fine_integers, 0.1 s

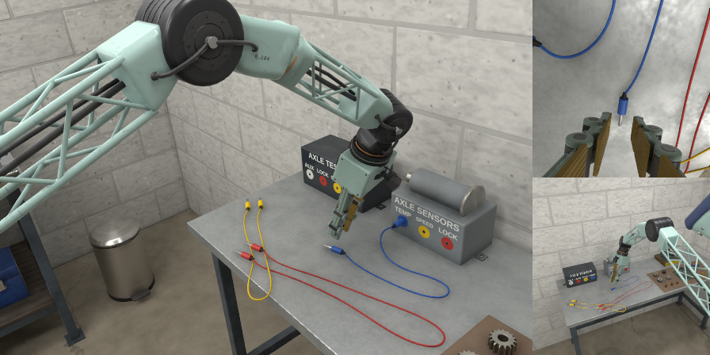R 1013 145 91, -8 35 -93, -97 -23 0, 30. Base. Camera 347 -608 786, 46 75 -47, 81 -57 -11
101325,14509,9052,-22605,17850,4201,2967,0,0,0

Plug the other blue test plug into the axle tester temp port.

101317,14505,8552,-22601,17849,4197,2967,2,-2,1
